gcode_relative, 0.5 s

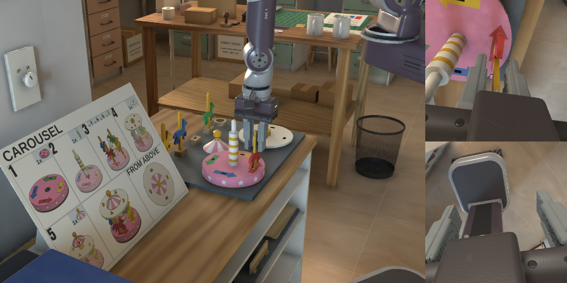R 311 -160 988, 0 0 -100, 0 -100 0, 94. L 169 479 868, 0 0 -100, -81 -59 0, 24. Base. Camera -824 1118 1422, 80 -42 -42, -47 -88 -1

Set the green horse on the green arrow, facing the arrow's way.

T2 G91 G1 X0.3 Y0.2 Z22.9
